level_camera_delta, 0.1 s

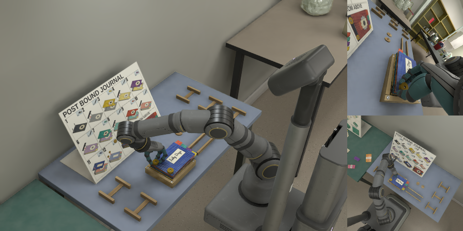R -27 1204 1170, 0 100 0, 91 0 41, 15, tips 9 25 104, 19 47 104, 3 56 105. Base. Camera 1264, 2 64 76, 100 -4 0

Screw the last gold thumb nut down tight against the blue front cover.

R502498495499467500505t502496500i500506501m500504500 B500500500
